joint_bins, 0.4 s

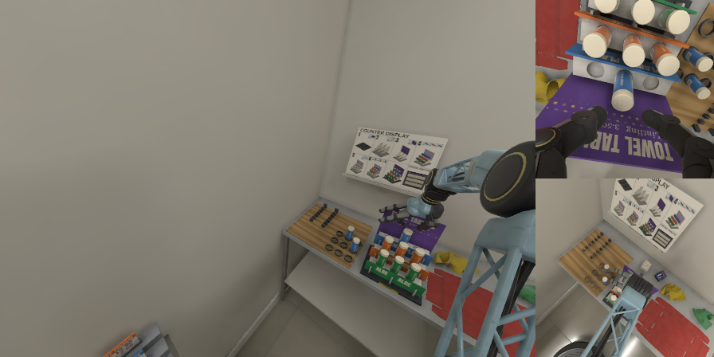R joints 32 29 8 89 -2 46 -98, 763 -344 283, 27 -8 -96, 30 95 0, 42, tips 0 -34 176, 30 125 157, 0 31 178, -30 125 157. Torso joints 493. Base. Camera 29 217 854, 88 14 -46, 16 -99 0

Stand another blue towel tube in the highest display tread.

112 124 132 146 125 99 140 71 128 128 128 128 128 128 128 128 128 128 128 128 128 128 128 128
